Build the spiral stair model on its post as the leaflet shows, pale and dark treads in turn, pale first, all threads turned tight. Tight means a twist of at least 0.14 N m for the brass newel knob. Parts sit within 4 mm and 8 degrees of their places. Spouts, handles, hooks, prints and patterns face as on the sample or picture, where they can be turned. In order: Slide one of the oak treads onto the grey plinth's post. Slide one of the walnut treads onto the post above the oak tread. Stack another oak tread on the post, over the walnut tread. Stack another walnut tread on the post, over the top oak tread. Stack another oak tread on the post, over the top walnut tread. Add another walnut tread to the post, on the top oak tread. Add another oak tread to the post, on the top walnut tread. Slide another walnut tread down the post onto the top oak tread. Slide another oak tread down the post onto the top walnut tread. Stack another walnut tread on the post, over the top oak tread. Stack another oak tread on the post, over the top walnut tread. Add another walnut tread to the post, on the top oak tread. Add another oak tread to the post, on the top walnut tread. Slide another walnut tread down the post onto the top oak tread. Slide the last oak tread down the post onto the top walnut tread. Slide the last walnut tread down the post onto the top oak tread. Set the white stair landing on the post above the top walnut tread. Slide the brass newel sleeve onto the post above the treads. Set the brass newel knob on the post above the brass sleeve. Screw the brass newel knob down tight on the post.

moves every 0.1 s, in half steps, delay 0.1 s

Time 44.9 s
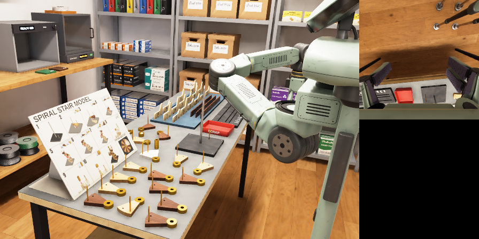C519 R622596558500600500451500413120e538554528

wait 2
R500498498498498498500
R499496494497494495500
R498492491496490491500e486520499
R496488487493484486500e480528498
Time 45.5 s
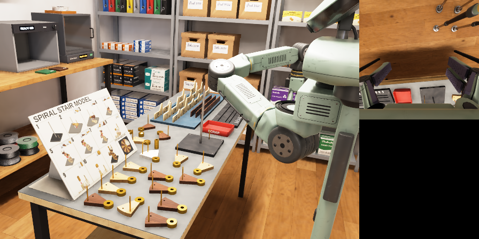C519 R621595557504600498454500411120e537556528

R497482483489480484500e476534497
R496474477488476479500e475536495
R496468469484472478500e469542492
R496462456478470477500e473542493
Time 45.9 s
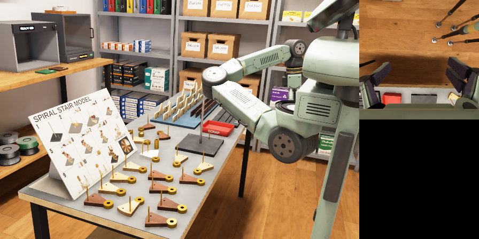C519 R621590552519598491471497404120e531564527

R498454447474472478500e477540493
R498446436471472480500e481538494
R496440428467474483500e486538497
R489438420462476486500e492538500
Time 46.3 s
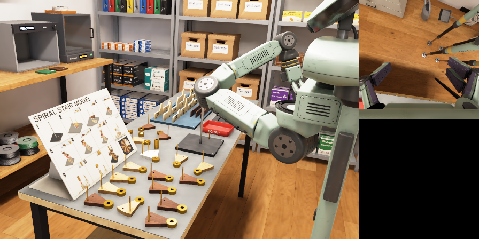C519 R620578539537590477490480403120e526572525

R481434413459476490500e490536498
R472432407459478492500e492538498
R460432404458482496500e492540498
R444436401455484499500e493542496
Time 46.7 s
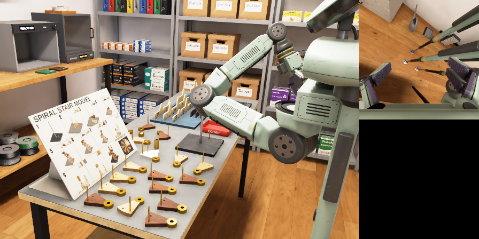C519 R614564519547578460504452412120e524580524

R432440401455486503500e491546494
R421446403456488507500e496548497
R411454403459490512500e495548495
R400464400460492516500e495550493
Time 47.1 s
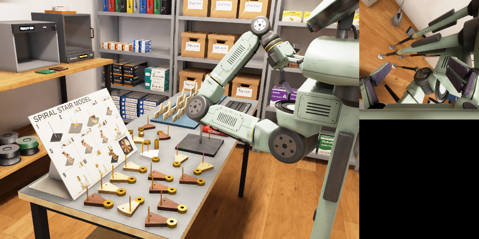C519 R597552498550565443516428432120e522590522

R390474398465498520500e501544496
R389480390478512516500e516534511
R408486388500532502500e542510537
R431490398519552485500e567482560
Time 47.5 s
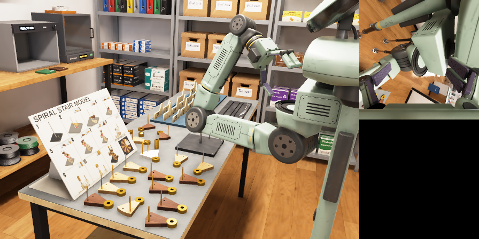C519 R574547475540561432518421441120e525597524

R446496412530564473500e589462573
R451504427531568467500e595456568
R443516438529570465500e598456560
R438526453525568466500e598464550
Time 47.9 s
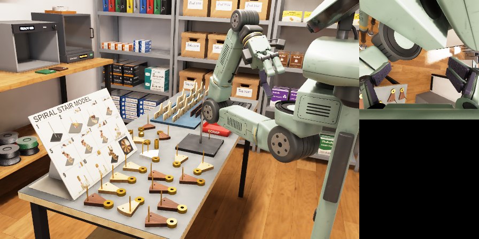C519 R562549458523570432470439427120e543588538

R435536467523564468500e600466542
R435542479522562470500e597462534
R436546491520560471500e591464524
R440550502518558473500e592470520
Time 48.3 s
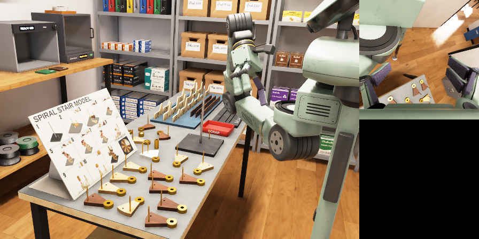C519 R548558453511577438428463442120e563580545

R447552512517554475500e585468513
R453552519515550476500e580472508
R461550523513546478500e573476504
R466548528512544480500e567478501
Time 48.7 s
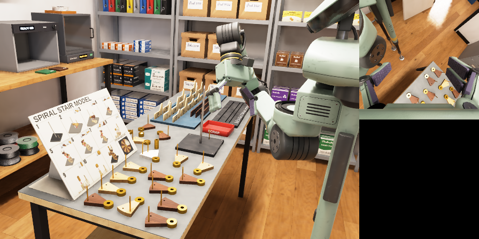C519 R537569457505583444406484469120e579574547

R474542527511536484500e557480499
R480538527509532485500e553484498
R485532522506526489500e542486496
R490526518505520493500e533490496
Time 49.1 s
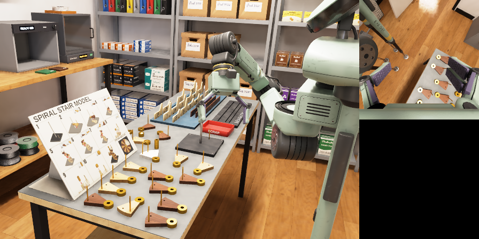C519 R533578462502585448400497492120e590571546

R493518515505514495500e523490496
R496510509503510496500e513494496
R497504504e507496497
hold
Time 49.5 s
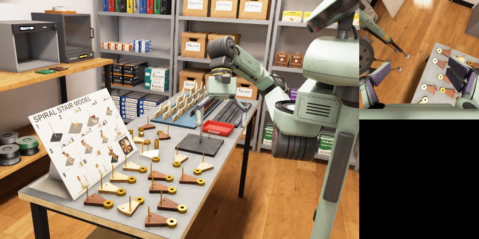C519 R532580464500587450400500499120e593570546

R500500500
hold
R500500500500500500460
R494504501500500498460
R481508502500500498460
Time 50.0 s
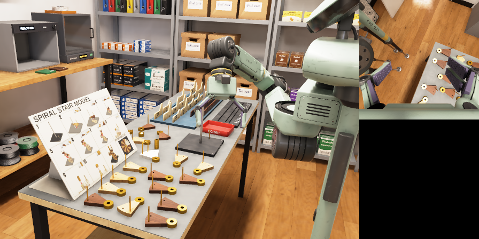C519 R531581464500587450400500499113e593570546

R460518508500500500460
R436528516500502502460
R419536518500502500460
R411542519500502500460e447508502
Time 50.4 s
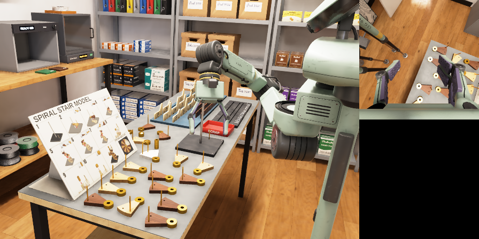C519 R519586467501586450400501500078e584571546

R404544520502502500460e441504498
R402546521502502502460e440508496
R402546519502504502460
R404544520502504502467
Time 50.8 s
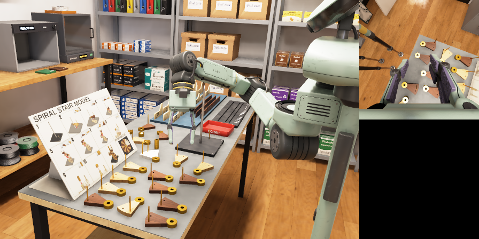C519 R498596472500586450400501501041e571573546

R404544520502504502500
R404546520500506502500
R402546519500506502500
R404544520502506500500
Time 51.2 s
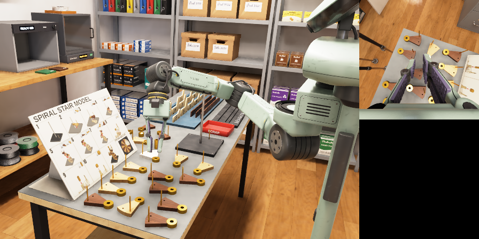C519 R477606476499586449400501504018e557578543

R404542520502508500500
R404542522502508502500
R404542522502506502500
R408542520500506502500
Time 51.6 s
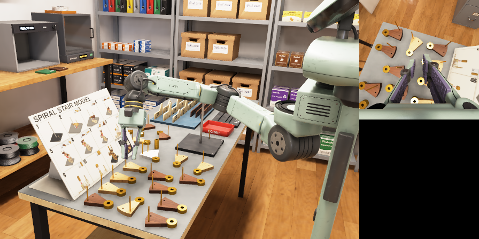C519 R456615481497587450400501508018e543581537

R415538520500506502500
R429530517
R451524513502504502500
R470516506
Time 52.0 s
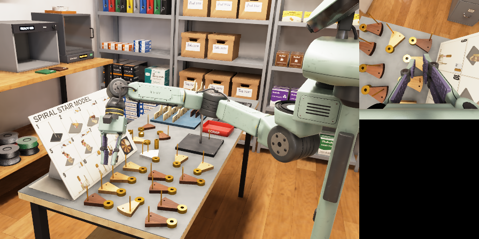C519 R441622484495586450401501511018e532584531

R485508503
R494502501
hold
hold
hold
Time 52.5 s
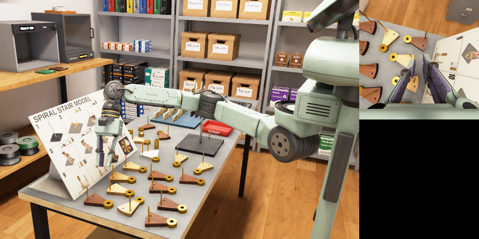C519 R439623484494587450401500512018e531584530

R506498499
R515498497
R525498495500498500500
R530500492
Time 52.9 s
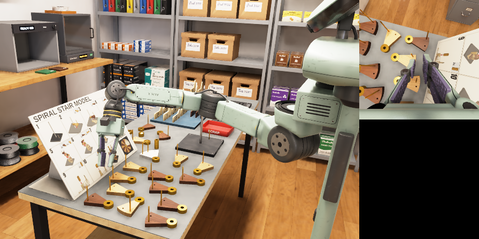C519 R442623484494587450401500511018e533584532

R524500493
R515500495
R507500497
R502500500500500500500
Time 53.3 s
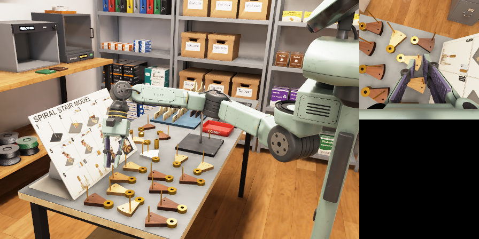C519 R446623483495587450401500511018e536584534

R500500500
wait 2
R499510494
R498522487
R496538479
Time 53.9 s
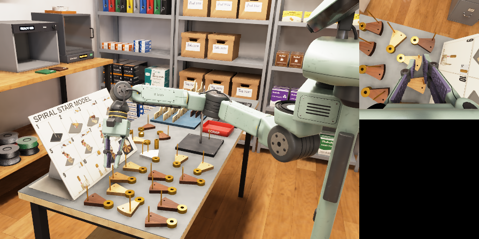C519 R446625482494587450401500511018e536585534

R497548473
R499546473500498500500
R498534479
R499524485
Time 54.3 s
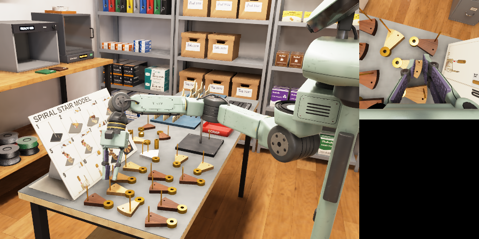C519 R445634477495587450401500510018e535590533

R498516489
R499508496
hold
hold
